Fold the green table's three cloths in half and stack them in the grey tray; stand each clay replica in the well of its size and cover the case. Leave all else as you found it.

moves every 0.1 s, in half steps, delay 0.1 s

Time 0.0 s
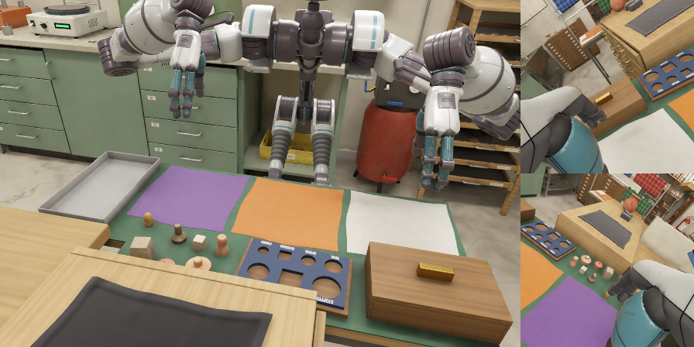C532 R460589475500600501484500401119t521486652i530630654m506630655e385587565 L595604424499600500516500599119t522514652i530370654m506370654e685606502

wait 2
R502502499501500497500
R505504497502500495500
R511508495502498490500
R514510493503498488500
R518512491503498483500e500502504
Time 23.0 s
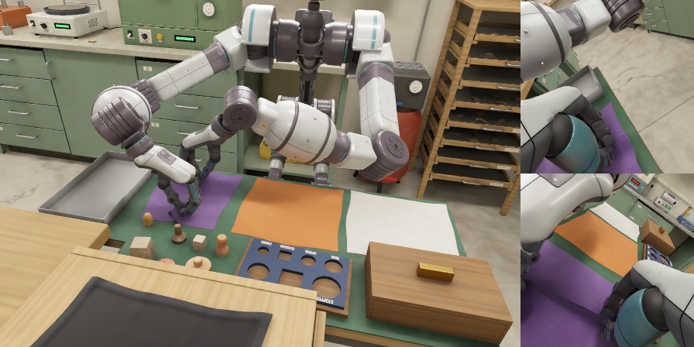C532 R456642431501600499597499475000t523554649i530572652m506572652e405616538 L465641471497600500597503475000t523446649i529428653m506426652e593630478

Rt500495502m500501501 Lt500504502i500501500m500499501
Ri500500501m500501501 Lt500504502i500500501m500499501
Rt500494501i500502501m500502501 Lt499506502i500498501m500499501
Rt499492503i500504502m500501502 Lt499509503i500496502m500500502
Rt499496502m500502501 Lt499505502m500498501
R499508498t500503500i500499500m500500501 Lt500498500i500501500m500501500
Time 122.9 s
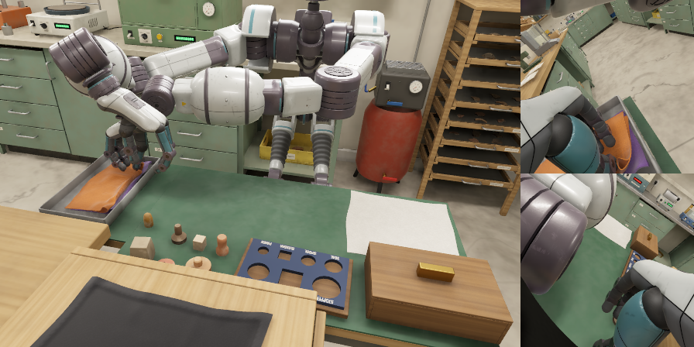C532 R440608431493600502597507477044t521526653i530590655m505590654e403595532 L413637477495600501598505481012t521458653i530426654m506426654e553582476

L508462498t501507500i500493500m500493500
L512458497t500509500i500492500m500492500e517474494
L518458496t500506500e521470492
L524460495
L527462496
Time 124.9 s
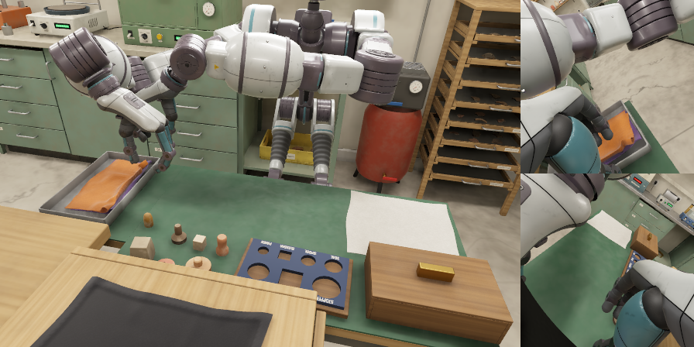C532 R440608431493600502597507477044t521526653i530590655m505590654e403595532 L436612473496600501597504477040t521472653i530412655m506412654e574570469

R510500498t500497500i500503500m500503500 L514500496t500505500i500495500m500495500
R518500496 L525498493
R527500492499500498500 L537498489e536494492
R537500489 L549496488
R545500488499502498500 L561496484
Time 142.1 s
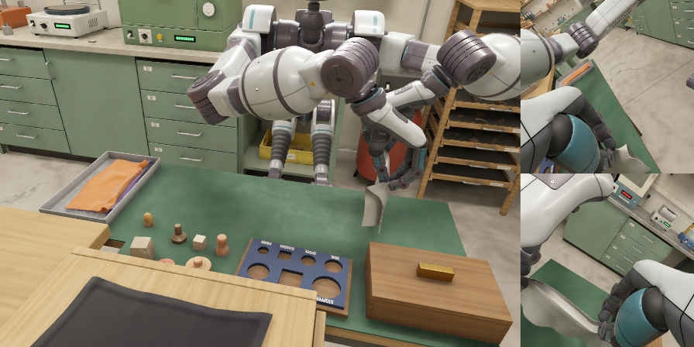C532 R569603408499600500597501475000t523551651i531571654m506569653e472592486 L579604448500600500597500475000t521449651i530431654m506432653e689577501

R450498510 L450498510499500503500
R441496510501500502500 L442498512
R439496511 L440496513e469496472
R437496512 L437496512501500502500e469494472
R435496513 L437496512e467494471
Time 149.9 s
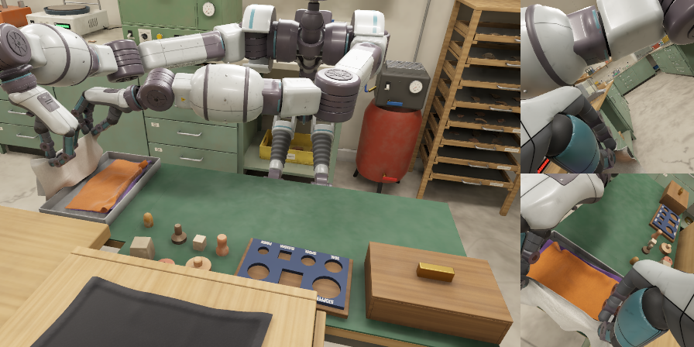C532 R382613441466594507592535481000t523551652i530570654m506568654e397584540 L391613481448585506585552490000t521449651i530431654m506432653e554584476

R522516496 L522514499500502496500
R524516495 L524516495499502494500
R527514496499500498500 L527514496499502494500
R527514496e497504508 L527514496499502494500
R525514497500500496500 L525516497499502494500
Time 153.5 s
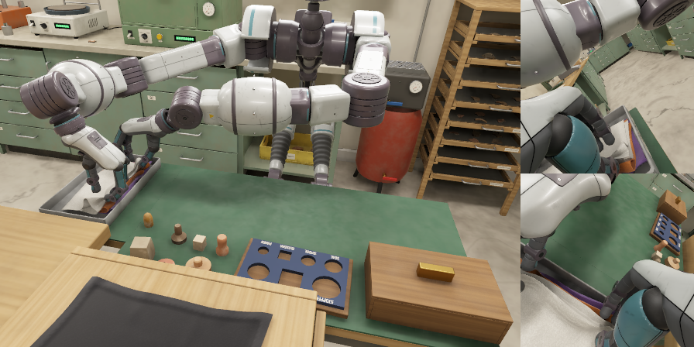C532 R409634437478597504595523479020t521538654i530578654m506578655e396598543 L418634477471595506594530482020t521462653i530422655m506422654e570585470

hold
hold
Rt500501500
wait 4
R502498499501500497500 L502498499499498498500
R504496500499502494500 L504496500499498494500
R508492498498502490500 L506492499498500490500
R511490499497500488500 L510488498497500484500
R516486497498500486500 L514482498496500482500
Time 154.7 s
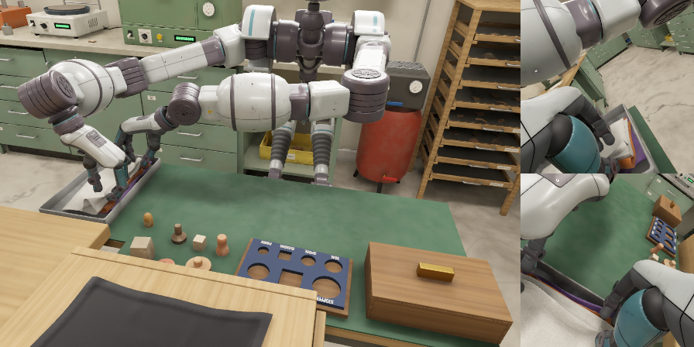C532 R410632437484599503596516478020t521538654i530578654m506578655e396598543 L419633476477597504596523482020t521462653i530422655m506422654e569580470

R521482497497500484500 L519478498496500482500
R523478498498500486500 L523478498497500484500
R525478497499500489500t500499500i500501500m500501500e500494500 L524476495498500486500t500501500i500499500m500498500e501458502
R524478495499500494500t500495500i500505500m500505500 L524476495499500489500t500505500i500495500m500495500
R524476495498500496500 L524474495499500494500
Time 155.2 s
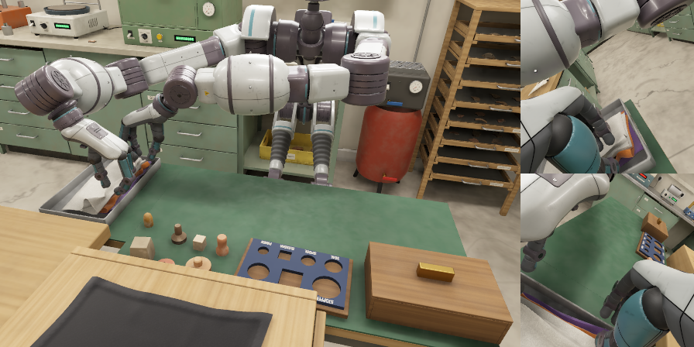C532 R417627436494600502597506478023t521536654i530580654m506580655e397598542 L426627475490600502598510481023t521464653i530420655m506420654e569570471

R524474495 L525474497
R524472495499502498500 L524472495499500498500
R522470496 L522472496
R522472496501500497500 L521472497501500497500
R522474496 L522472496e519478498
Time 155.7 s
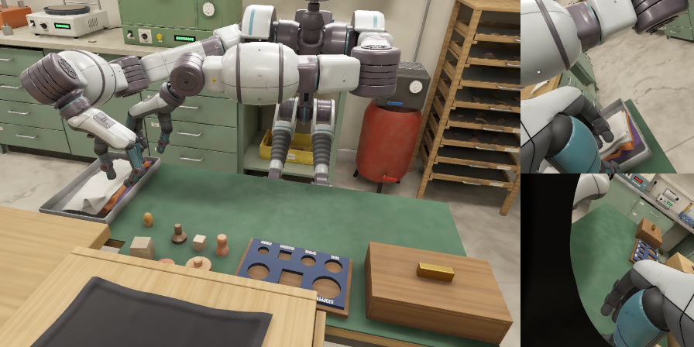C532 R423620435496600501597504477030t521533654i530583654m506583655e397597541 L432620475492600501598508481030t521467653i530417655m506417654e574566469

R524476495499500498500t500499500 L524474495t500501500i500499500m500499500
R525474497t500496500i500504500m500504500 L526476494499500498500t500505500i500495500m500495500
R527476496t500493500i500507500m500507500 L526478499t500507500i500493500m500493500
R527480496 L527478496501500497500
R527482496501500497500 L529482495501502497500
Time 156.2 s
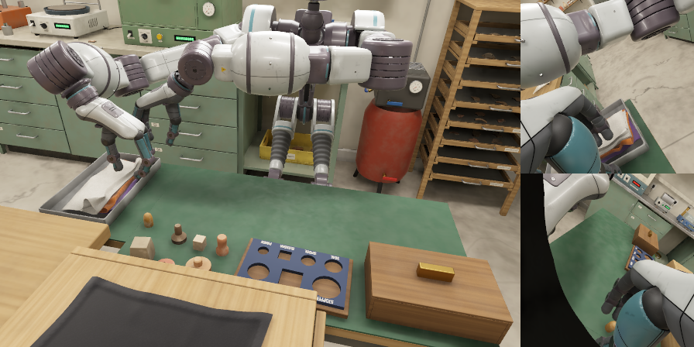C532 R429614434496600501597504477040t521528654i530588654m506588655e398595539 L438614474493600501598507481041t521472653i530411655m506411655e579562469

R529482495 L530482493
R531482494499502498500 L531482494499500498500e523482498
R531486494 L531482494498500496500
R527486496 L528486498
R524490495 L525490497501500497500
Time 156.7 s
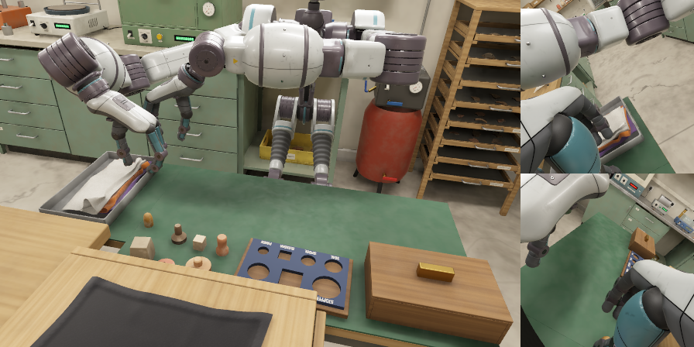C532 R437610432498600501597502476043t521526654i530590654m506590655e400595536 L446610472495600500598505480044t521474653i530410655m506410655e586558468

R520492495 L520492495
R514496498499500498500 L514494496
R506496499 L508498498
R503498501
hold
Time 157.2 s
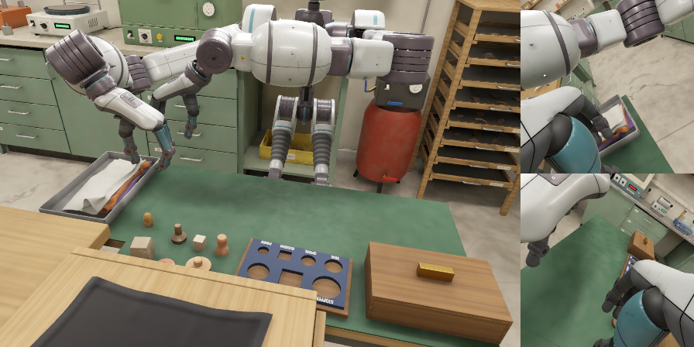C532 R440608432498600500597502476043t521526654i530590654m506590655e401595535 L450608472496600501598504480044t521474653i530410655m506410655e589558468

L500500500
hold
R499500498t500504500i500499500m500498500 L502498499t500501500m500499500
R504500494t500503500m500499500 L505496497t500503500i500497500m500497500
R510500484t501506499i500498500m500499500 L512494497499496498500
R519500471t500501500i500499500m500498500 L521488492499492498500
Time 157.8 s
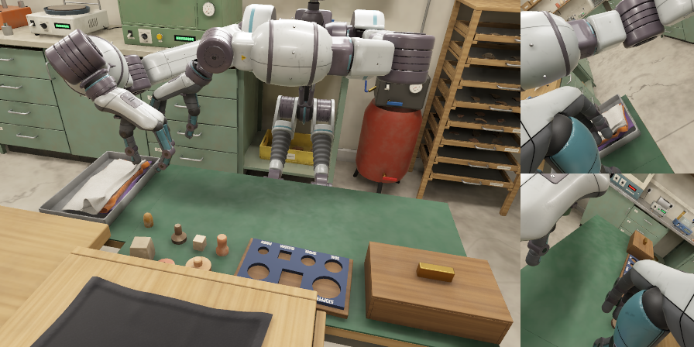C532 R441608430499600500597501476039t521530653i530589654m506589655e402595533 L451608471497600501598503481048t521476653i530408655m506407655e590557468

R528500460i500501500m500499500e523490465 L531482490501488497500e530470503
R532500452499500498500t500504500i500498500m500498500 L541476488501486497500e539466504
R537500447t500499500i500499500 L546474485499484498500e542464505
R538500445499500498500t500499500i500497500 L548476484499482498500e545466506
R539502446 L549480481501482497500e547470506
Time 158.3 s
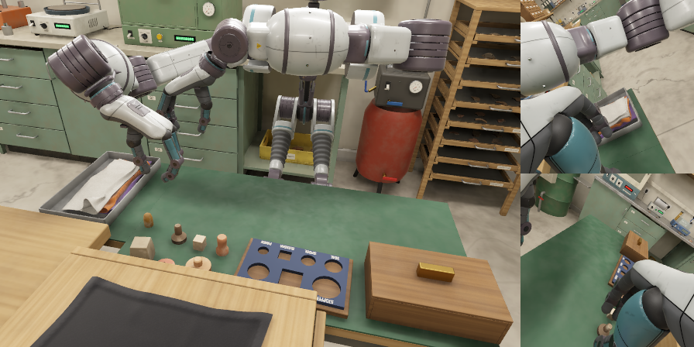C532 R449608418500600500597500476036t521530653i530587654m506587655e410592522 L461602468499600500600501494049t521477653i530407655m506407655e600549469

R537502447i500499500 L551482482501482497500e550472507
R537498447499502498500 L553482482499484498500e550476507
R538502449 L555484481499484498500e553478508
R539506451 L557488480499482498500e553478510
R539510451 L558488477500482500500e554478512
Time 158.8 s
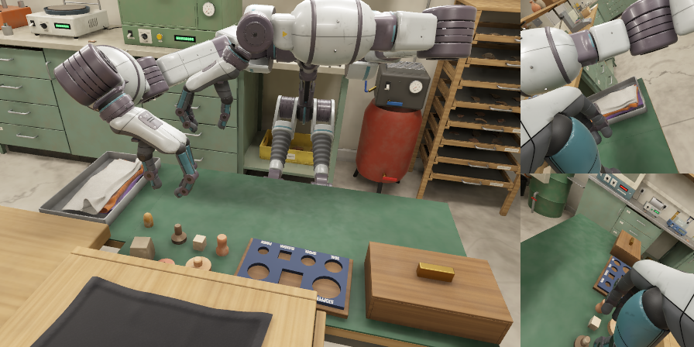C532 R459609405501600501597499475036t521530653i530586654m506586655e422590510 L475599463500600500599500510049t521477653i530407655m506407655e614543471

R537512452 L560488476500482500500e559484512
R537516452 L562490477500482500500e561488513
R538516453 L564490476500482500500e556484516
R534518460 L558494477500484500500
R529516464 L551494481500488500500
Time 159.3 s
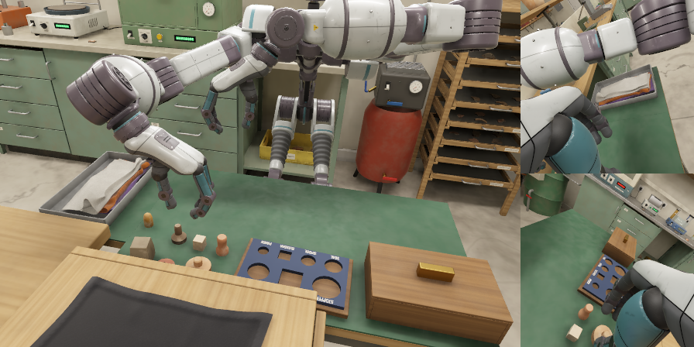C532 R468613393501600501597499475036t521530653i530586654m506586655e435587501 L490596457500600500597500526049t521477653i530407655m506407655e629539475

R521512475 L538496487502490499500
R512508483 L524498491
R504502494 L511500495499498498500
hold
R500500500
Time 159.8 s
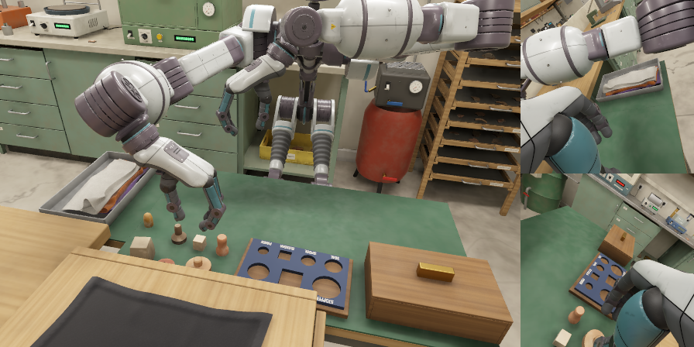C532 R471615389501600500597499475036t521530653i530586654m506586655e440586498 L496596455500600500595500530049t521477653i530407655m506407655e634539476

hold
hold
hold
R495498504500502500500t500496500i500503500m500503500
R491496509500504500500t500493500i500507500m500507500
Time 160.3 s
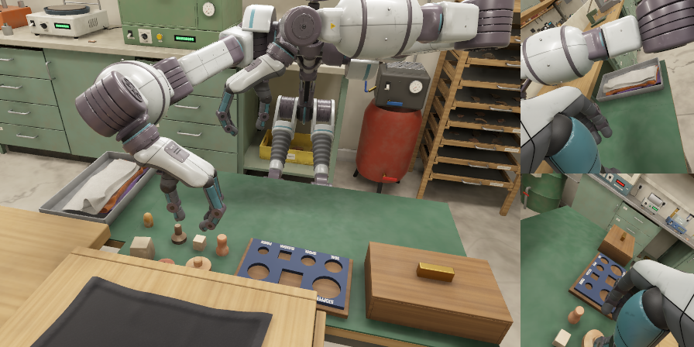C532 R472615389501600500597499475036t521530653i530586654m506587655e440586498 L496596455501600500595499530049t521477653i530407655m506407655e634539476

R485492516500510500500t500490500i500510500m500509500
R479488521500514500500t500489500i500510500m500510500
R470484530500520500500t500489500i500510500m500511500
R463482535500524500500t500489500i500511500m500511500
R460480541500528500500t500489500i500511500m500511500
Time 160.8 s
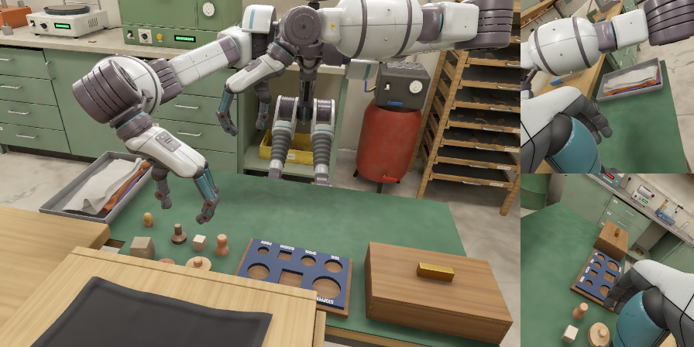C532 R465611395500600500592500461070t521513654i530603655m506604655e428590506 L496596455501600500595500530049t521477653i530407655m506407655e634539476

R459480544500530500500t500489500i500511500m500510500e429508560
R457482545500530500500t500489500i500510500m500510500e431502561
R454484544500530500500t500489500i500510500m500511500
R455486541500530500500t500489500i500510500m500511500
R454490539500530500500t501490499i500509500m500511500
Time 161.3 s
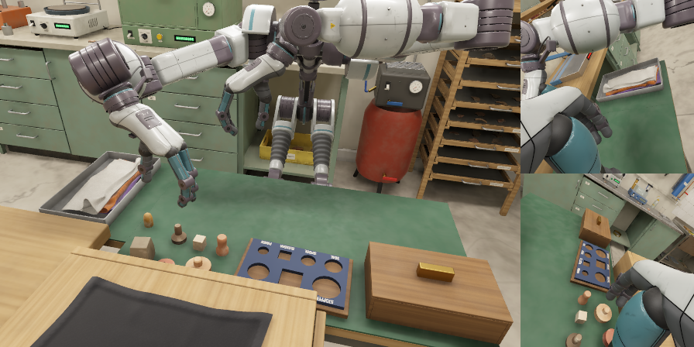C532 R454607406500600500578500438106t521495654i530621655m506621655e411591521 L496596455501600500595500530049t521477653i530407655m506407655e634539476

R454494539499530498500t501492498m500509500
R453496540500532500500i500505499
R453498540500530500500
R453500537500530500500
R452504538500530500500e460496561
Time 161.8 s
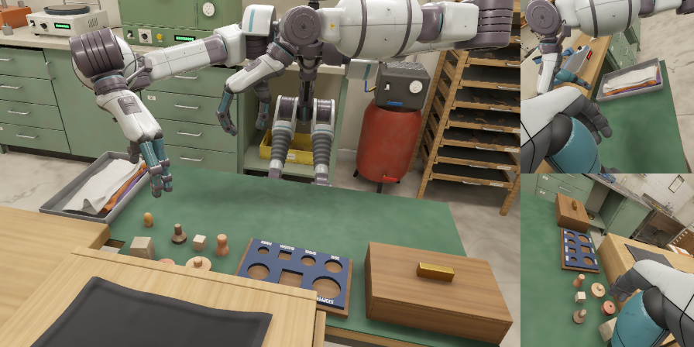C532 R442606416500600500559500419119t522487652i530629654m506630655e399592537 L496596455501600500595500530049t521477653i530407655m506407655e634539476

R452504538500530500500e461490563
R450504539500530500500e465492561
R451502536500530500500
R451506536500530500500
R450508535500530500500
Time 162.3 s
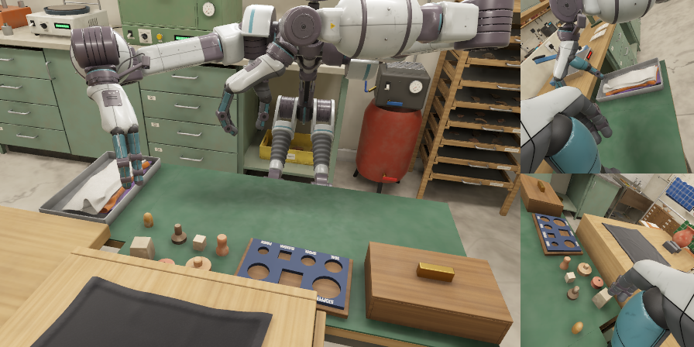C532 R429607426499600500534500406119t522487652i530629654m506630655e391591552 L496596455501600500595500530049t521477653i530407655m506407655e634539476

R450508535500530500500
R450508535500530500500
R453510536500530500500
R453510536500530500500
R454510533500532500500
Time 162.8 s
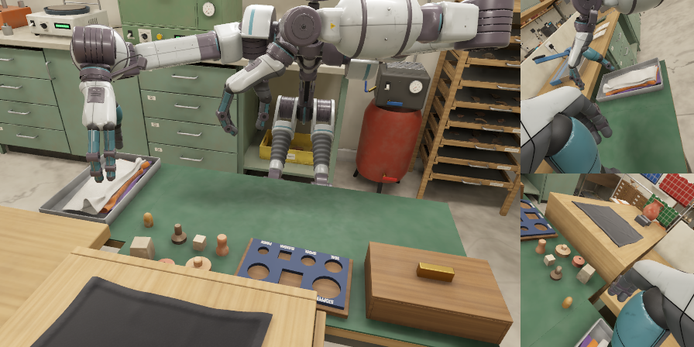C532 R417609435500600500508500400119t522487652i530629654m506630655e385590565 L496596455501600500595500530049t521477653i530407655m506407655e634539476

R455512530500532500500
R459514530500530500500
R458516529500530500500e488488541
R462524527500530500500
R464534526498530501500
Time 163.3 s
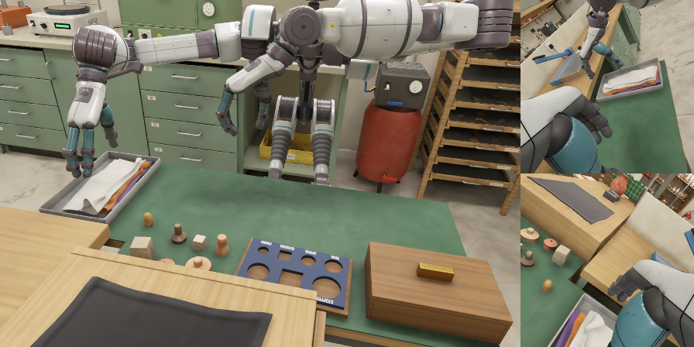C532 R406613443500600499480499402119t522487652i530629654m506630655e382588576 L496596455501600500595499530049t521477653i530407655m506407655e634539476

R467544524499528503500
R470546521499526503500
R477542517500522500500
R484536512500516500500
R488524508500512500500
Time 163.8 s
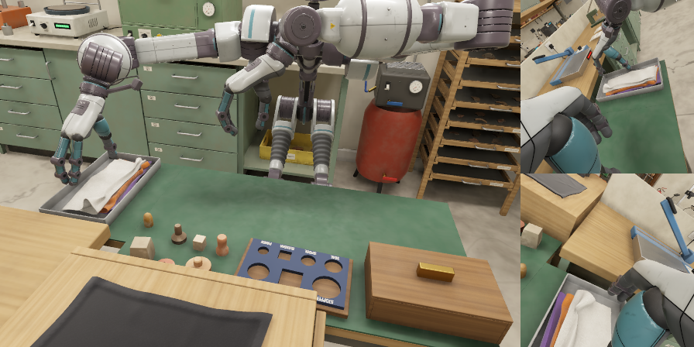C532 R399624448500600499459499409119t522487652i530629654m506630655e381589583 L496596455501600500595499530049t521477653i530407655m506407655e634539476

R492514506
R497506504500504500500
hold
hold
hold
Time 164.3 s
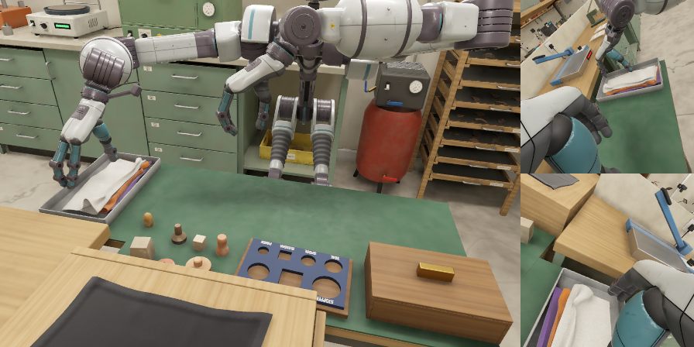C532 R398626449500600499456499410119t522487652i530629654m506630655e381589583 L496596455501600500595499530049t521477653i530407655m506407655e634539476

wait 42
R500502500
R499504498
R499508498
R499510498
R499514498
R499516498
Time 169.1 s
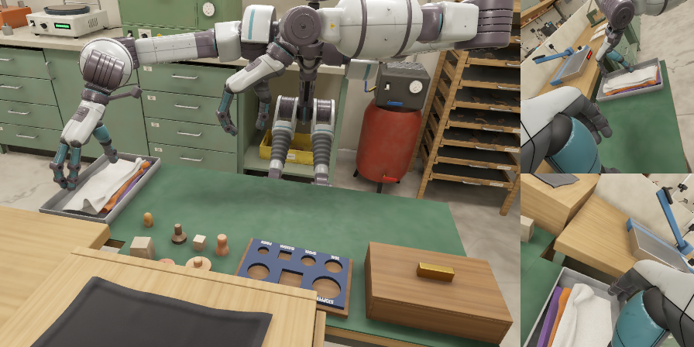C532 R398627448500600499456499410119t522487652i530629654m506630655e381590583 L496596455501600500595499530049t521477653i530407655m506407655e634539476

R499520498
R499520498
R499520498
R499518498
R504518498
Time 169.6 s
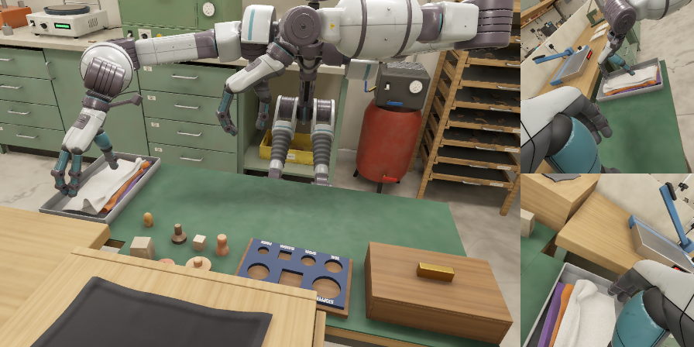C532 R398632448500600499456499410119t522487652i530629654m506630655e381591583 L496596455501600500595499530049t521477653i530407655m506407655e634539476

R508518498
R513514499
R516508497
R519502498
R521500497
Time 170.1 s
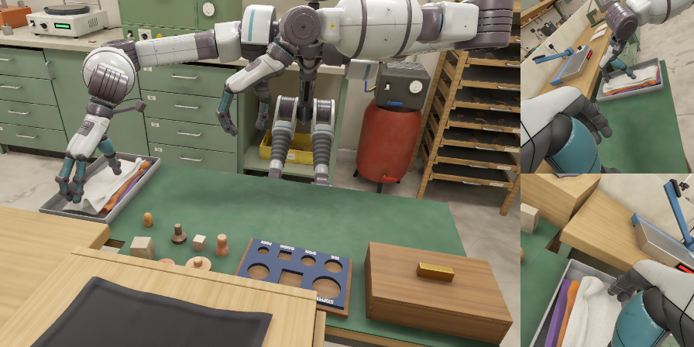C532 R400636447500600499456499410119t522487652i530629654m506630655e381592583 L496596455501600500595499530049t521477653i530407655m506407655e634539476

R521500497
R521500497e502496490
R521498497
R521496497
R519498498
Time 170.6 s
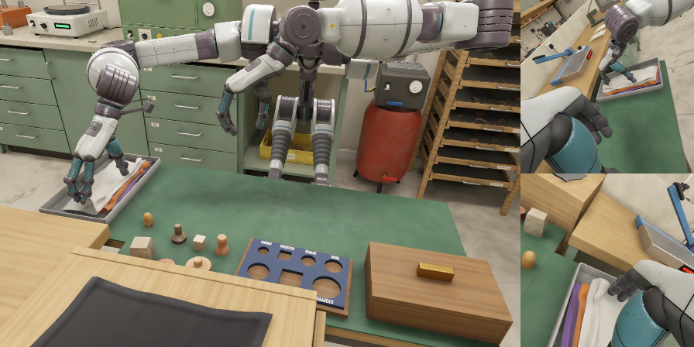C532 R406635446500600499456499410119t522487652i530629654m506630655e382592580 L496596455501600500595499530049t521477653i530407655m506407655e634539476

R516494497
R516490497
R514488498
R513484499
R510482498
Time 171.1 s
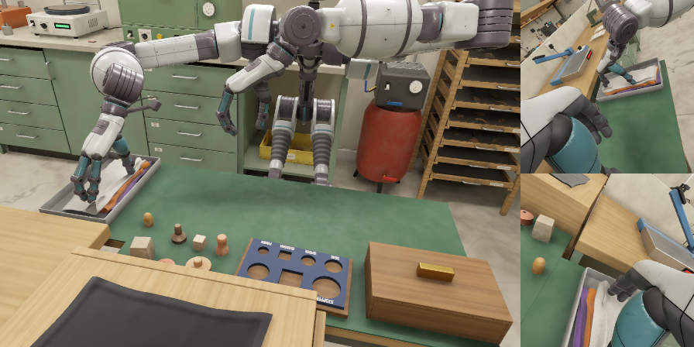C532 R410633446499600499456499410119t522487652i530629654m506630655e382593578 L496596455501600500595499530049t521477653i530407655m506407655e634539476

R508480498
R505482497
R504482498
R504482498
R502480499
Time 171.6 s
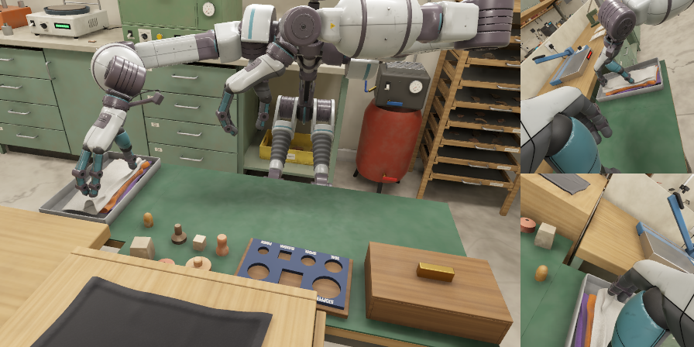C532 R412629445499600499456499410119t522487652i530629654m506630655e383592576 L496596455501600500595499530049t521477653i530407655m506407655e634539476

R502480499
R502480499
R501482497
R499486498
R499490498
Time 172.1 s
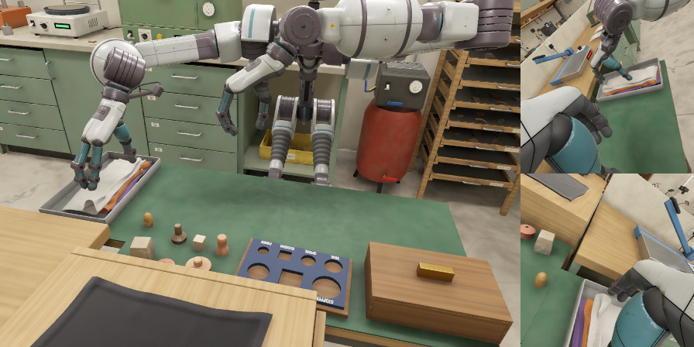C532 R412624445500600499456499410119t522487652i530629654m506630655e383592575 L496596455501600500595499530049t521477653i530407655m506407655e634539476

R500492500
R500494500
hold
hold
hold
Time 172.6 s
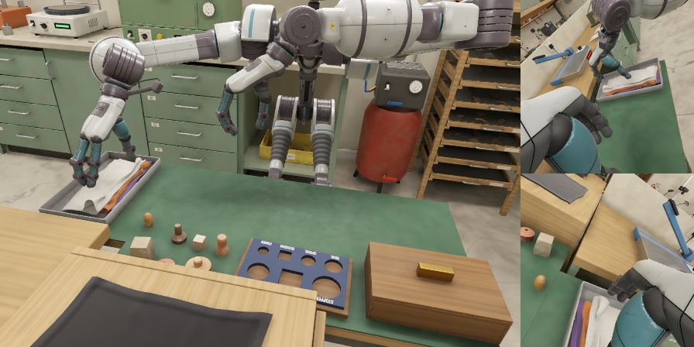C532 R412622445500600499456499410119t522487652i530629654m506630655e383591575 L496596455501600500595499530049t521477653i530407655m506407655e634539476

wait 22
Rt500502501i500499500
R503498496t500510502i500496501m500497500 L504500500500498500500
R508496494501498502500t500513502i500494501m500493500 L512500497500496500500
R516492488t500514500i500494499m500490499 L522500494500494500500
R523490483500498500500t499510500i500495499m500489500 L531500490500494500500e527496510
R530486475500496500500t499509500i500496498m500490500 L542500487500490500500e537496513
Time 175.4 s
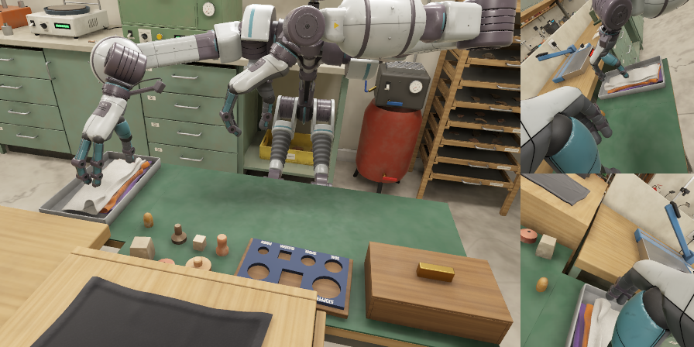C532 R415621443499600499457499410094t522503653i530617656m506619654e384592571 L500596454501600500594499533049t521477653i530407655m506407655e638539477

R535484470500496500500t500509500i500495499m500490500e512498459 L550500483500488500500e545498516
R539484466500496500500t500510500i500493500m500490500 L558500482501486502500e551498520
R543482464500496500500t500510500i500491500m500489500 L563500479501486502500
R543484464500494500500t500509500i500490500m500489500 L564500481500486500500
R543484464t500508500i500490500m500489500 L563500479500486500500
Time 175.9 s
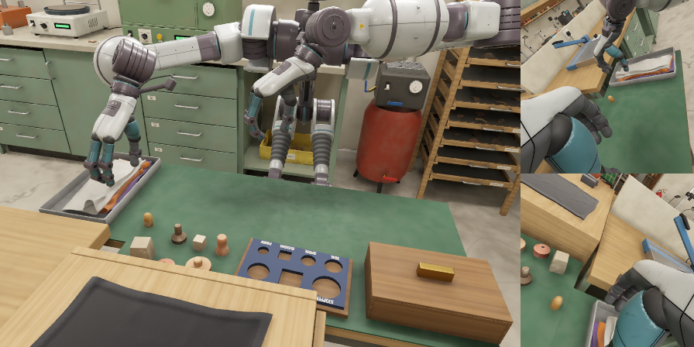C532 R425617434499600499461499408065t521518654i530605655m506602655e388593560 L514596449500600500590500544049t521477653i530407655m506407655e651539482

R541488465500496500500t500508500i500490500m500489500 L563500479500486500500e549502524
R543490464500496500500t500508500i500489500m500489500 L563500479502486499500e547500524
R540492463500494500500t500507500i500489500m500495500 L563500479500486500500e545502525
R541492465500494500500t500502500i500494500m500495500 L562502477500484500500e545504525
R539496466500496500500t500502500i500495500 L562502477500484500500
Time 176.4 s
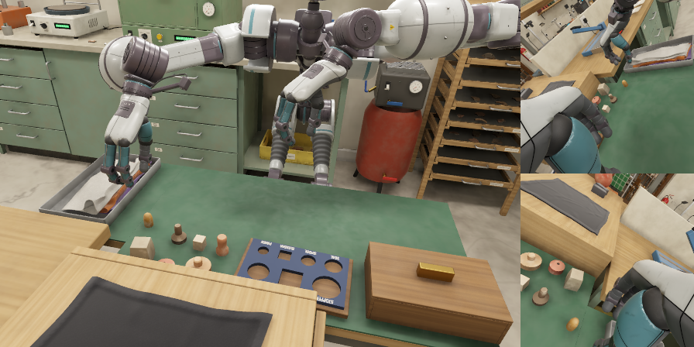C532 R435614425500600500465499406040t521528654i530589655m506589655e393594548 L531596444499600500583500556049t521477653i530407655m506407655e663540488

R539496466500496500500t500503499i500497499 L560498478499486498500
R539500466500496500500t500501500i500498500 L561500480499486498500
R538498464498496501500 L562500477500486500500e541508527
R539500466498496501500 L562502477500488500500e540506528
R539502466 L562502477500488500500e539526521
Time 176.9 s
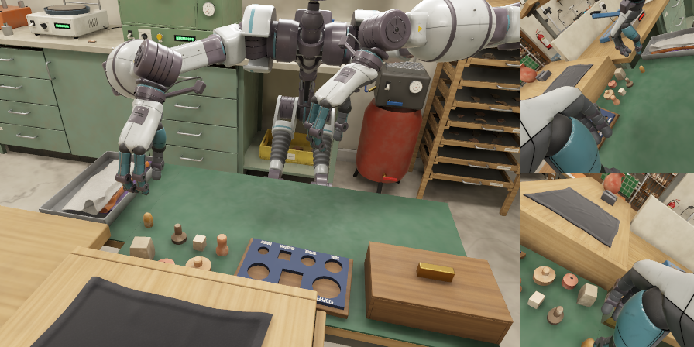C532 R445614416499600499468499405037t521529654i530586655m506586655e400594537 L546596438499600500575500566049t521477653i530407655m506407655e674542495

R537504465500498500500e525496464 L562502477500488500500e538540520
R537506465500496500500 L562504477502488499500
R537506465 L561504475500488500500
R536508468500498500500 L560504476499488498500
R536508468500498500500 L562504477499488498500
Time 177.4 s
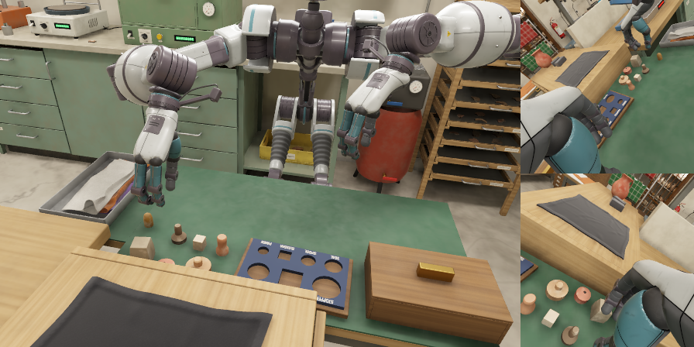C532 R455615407500600500470500404037t521529654i530586655m506586655e407595527 L562597432500600500568500573049t521477653i530407655m506407655e684550501

R536510468 L561502475500488500500e531508528
R537512467498496501500 L561504475500488500500e528506527
R537512467 L561504475500488500500e528508527
R534514469 L560506476499488498500
R534516469500498500500 L561506475499488498500
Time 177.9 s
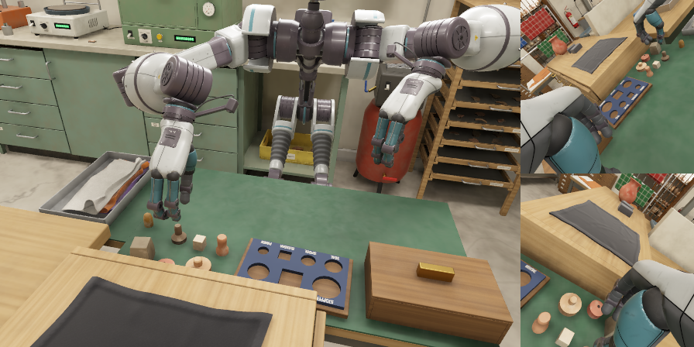C532 R464618399499600499473499404037t521529654i530586655m506586655e414596519 L578598426500600500560500580049t521477653i530407655m506407655e691552507

R533518467500496500500 L561506475500490500500
R533518467 L561506475500490500500
R533520471 L557506475500488500500e518508520
R529518473500498500500 L552504478500488500500e516502519
R525516477 L542504482500492500500
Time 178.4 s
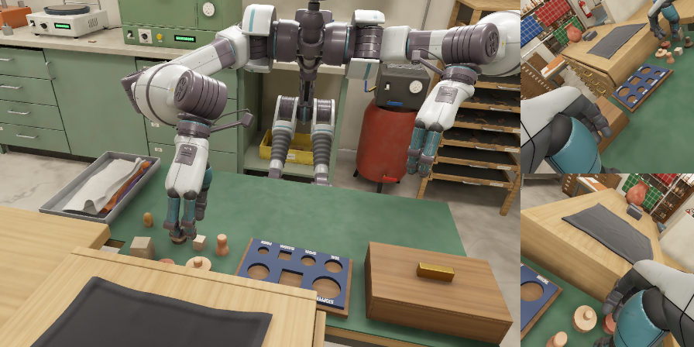C532 R472623391499600500475500403037t521529654i530586655m506586655e422598512 L593599419499600500551500586049t521477653i530407655m506407655e696555513

R516512483498498501500e511498490 L533502486499494498500
R513510490 L523504492
R507506492 L514500493500496500500
L507500497500498500500
hold
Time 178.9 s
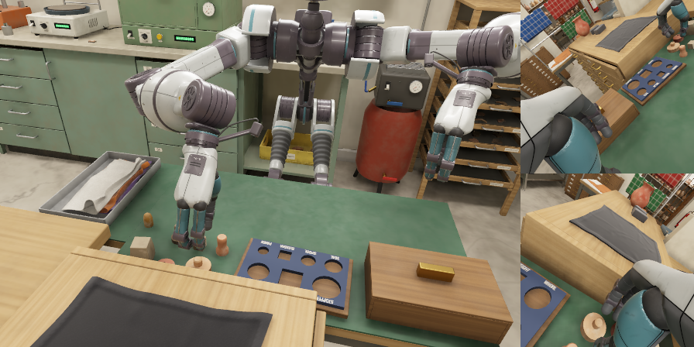C532 R475625388499600499476499403037t521529654i530586655m506586655e424597510 L599600417499600500548500588049t521477653i530407655m506407655e698556515

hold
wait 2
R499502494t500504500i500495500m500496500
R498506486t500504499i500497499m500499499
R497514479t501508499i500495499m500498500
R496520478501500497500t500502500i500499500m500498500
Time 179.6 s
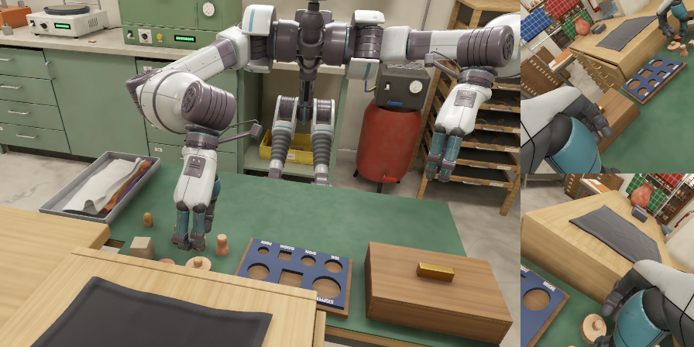C532 R475626386499600499476499403030t521533653i530583654m506584654e426598509 L599600417500600500548500588049t521477653i530407655m506407655e698556515

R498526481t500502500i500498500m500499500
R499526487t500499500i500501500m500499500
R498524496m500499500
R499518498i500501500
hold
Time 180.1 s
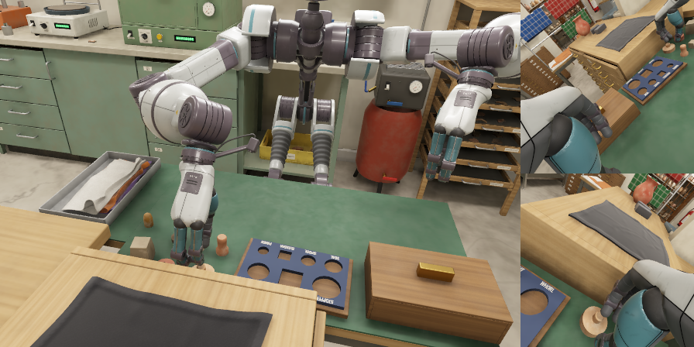C532 R474632383500600500476500403027t522535653i530582654m506582654e428601508 L599600417500600500548500588049t521477653i530407655m506407655e698556515

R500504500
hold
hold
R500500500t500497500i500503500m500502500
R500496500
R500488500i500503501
